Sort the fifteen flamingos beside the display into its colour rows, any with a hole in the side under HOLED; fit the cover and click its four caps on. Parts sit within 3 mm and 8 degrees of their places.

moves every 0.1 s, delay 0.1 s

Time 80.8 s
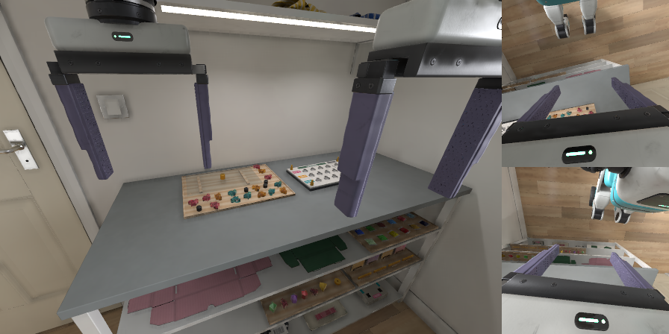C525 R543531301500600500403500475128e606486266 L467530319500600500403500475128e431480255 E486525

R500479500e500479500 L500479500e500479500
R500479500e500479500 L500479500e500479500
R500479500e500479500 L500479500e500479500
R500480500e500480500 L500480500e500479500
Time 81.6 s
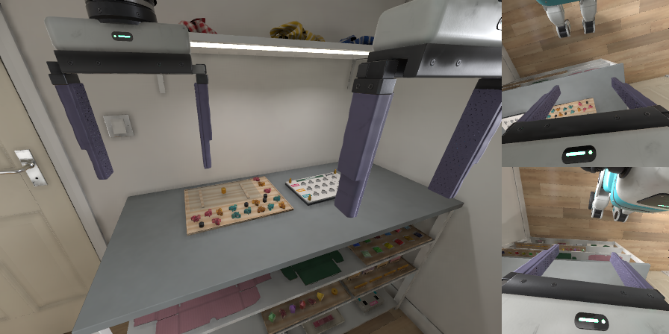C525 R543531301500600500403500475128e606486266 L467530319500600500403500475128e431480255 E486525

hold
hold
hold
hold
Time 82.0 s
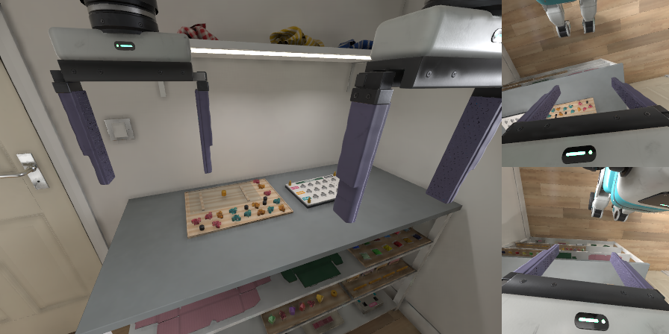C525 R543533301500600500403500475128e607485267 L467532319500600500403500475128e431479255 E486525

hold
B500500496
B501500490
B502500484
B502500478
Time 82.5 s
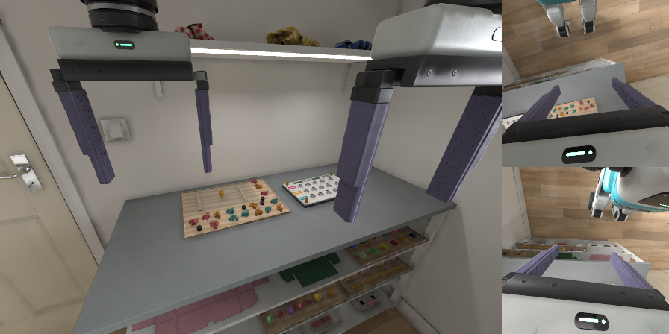C525 R543533301500600500403500475128e607485267 L467532319500600500403500475128e430479254 E486525

B503500471
L501499500 B503500465
R501500500 B504500459
B504500454
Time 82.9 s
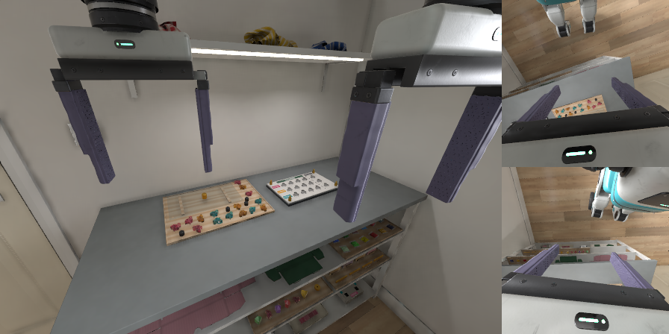C525 R543533301500600500403500475128e606485268 L467531319500600500403500475128e430479253 E486525

B505500449
B506499444
B506499439
L501500501 B506500434
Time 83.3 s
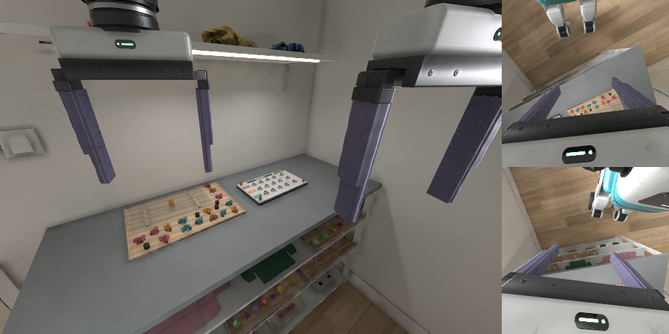C525 R543533301500600500403500475128e606486269 L467531319500600500403500475128e430479253 E486525

L501500500 B506500430
B507500427
R501500500 B507499425
B508499422
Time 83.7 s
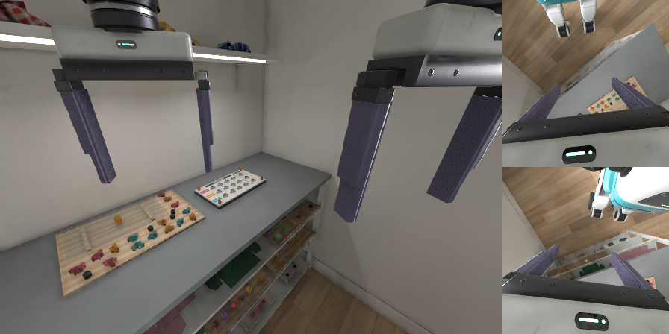C525 R543533301500600500403500475128e606486269 L467531319500600500403500475128e430479253 E486525

B508499419
B508500418
B508500417
B508499416
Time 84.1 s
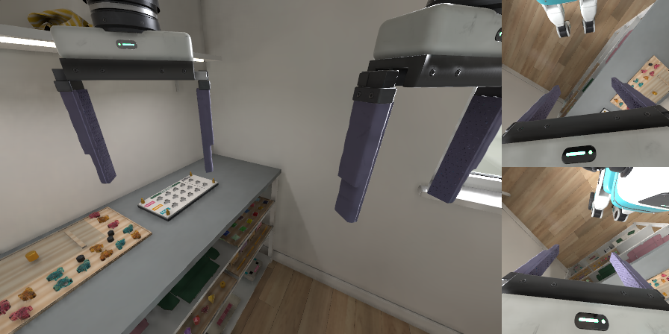C525 R544533301500600500403500475128e606486269 L467531319500600500403500475128e430479252 E486525

B508499416
B508499416
B507499417
B507500418
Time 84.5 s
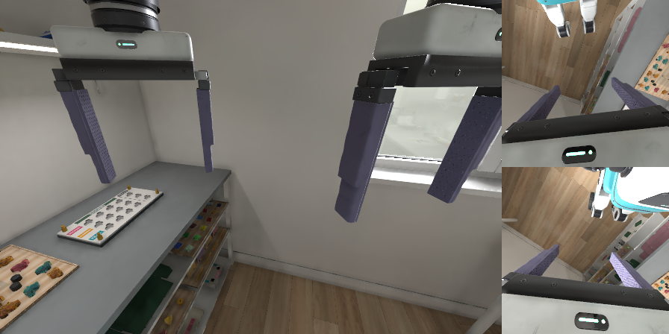C525 R544533301500600500403500475128e606486269 L467531319500600500403500475128e430479252 E486525

B508500420
B508500422
B507499425
B506499429
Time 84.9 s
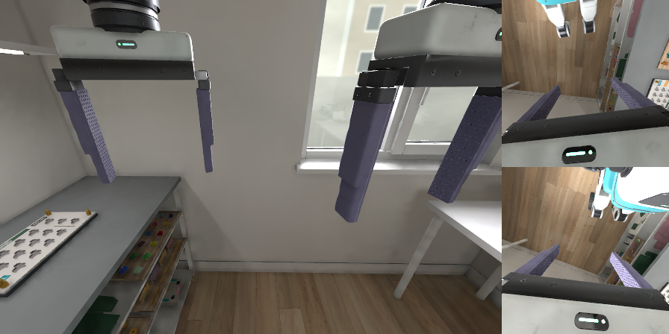C525 R544533301500600500403500475128e606486269 L467531319500600500403500475128e430479252 E486525

B506499432
B506500436
R499500500 B506500441
B506500445
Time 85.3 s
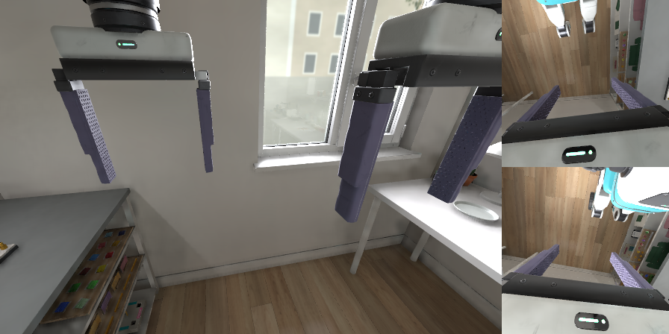C525 R544533301500600500403500475128e606486268 L467531319500600500403500475128e430479253 E486525

B505500450
B504500456
B503500462
B503500467
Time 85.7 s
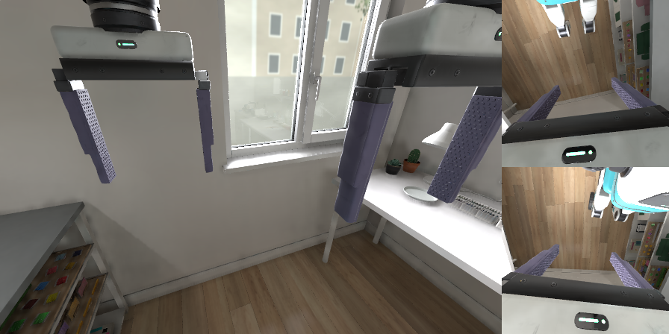C525 R543533301500600500403500475128e607486268 L467531319500600500403500475128e430479254 E486525

L499500500 B503500473
B502500479
R499500501 B501500486
L499500499 B501500493
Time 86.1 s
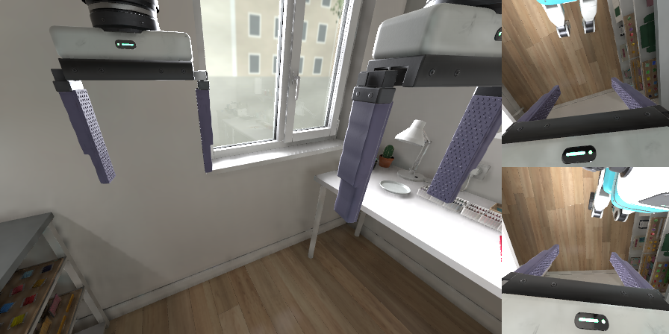C525 R543533301500600500403500475128e607486267 L467531319500600500403500475128e431479254 E486525

B502500500
B507500508
B516500518
B525500528
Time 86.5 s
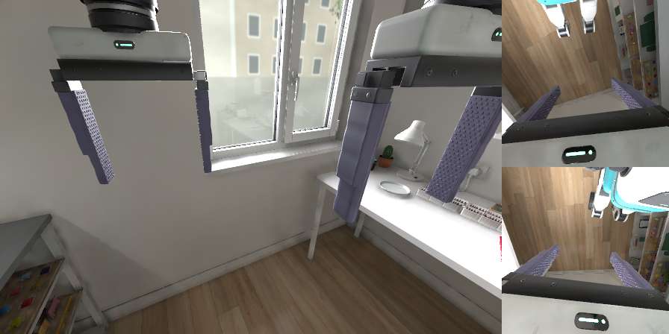C525 R543533301500600500403500475128e607486266 L467531319500600500403500475128e431479255 E486525

R498501502 B534501538
B542502547
L498500501 B548503555
L498500501 B554503562
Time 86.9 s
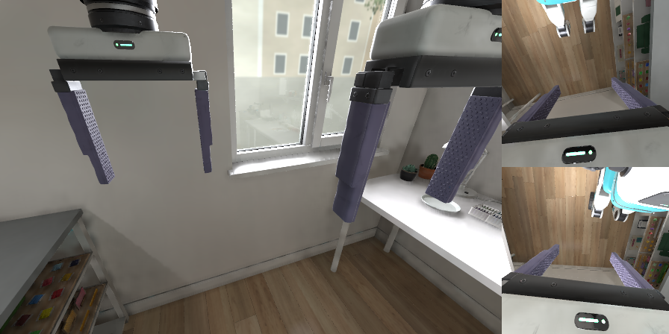C525 R543533301500600500403500475128e608485262 L467531319500600500403500475128e432479254 E486525

R499500501 B559503568
B564504573
B567505576
B568505578
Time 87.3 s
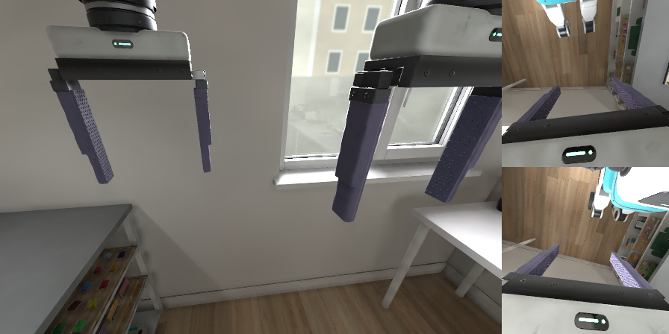C525 R543533301500600500403500475128e609485260 L467531319500600500403500475128e432479253 E486525

B569505579
B568505579
B567505577
L499500499 B564505574
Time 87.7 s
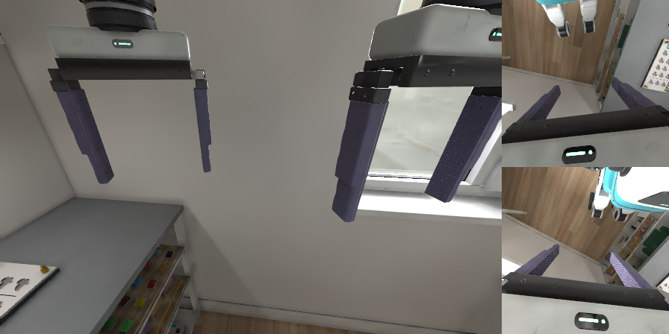C525 R543533301500600500403500475128e609485260 L467531319500600500403500475128e432479253 E486525

B560504569
B555503563
B549503556
B543502549
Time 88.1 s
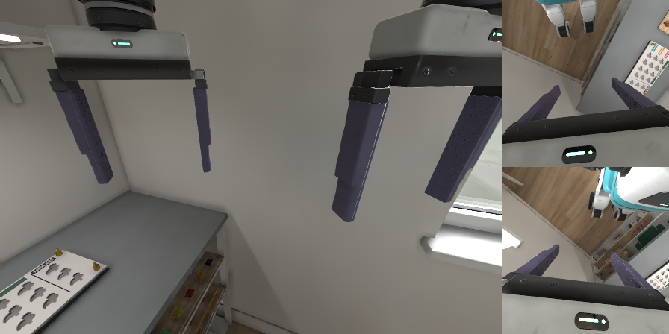C525 R543533301500600500403500475128e608485262 L467531319500600500403500475128e432479253 E486525

L500500499 B535501541
B527501531
L502499499 B519501521
R501499498 B510500511
